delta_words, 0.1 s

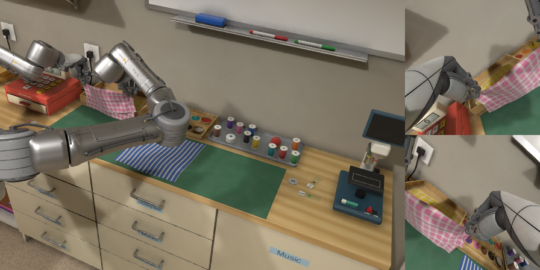R -236 683 1275, 9 95 29, 29 -30 91, 0, tips 17 41 134, 26 51 135, 9 52 136, -11 51 132. L -425 688 1354, 15 95 27, -47 31 -83, 0, tips 17 -44 135, 27 -54 136, 5 -54 135, -11 -51 131. Base. Camera 851, 4 56 83, 100 -7 0

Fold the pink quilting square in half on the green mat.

R right 6 away 15 tipaway 0 open 1t504535483i493482491m497489494r500500500 L right 4 down 1 away 11 tipaway 0t505462480i492521490m500510495r500499500 B500500500
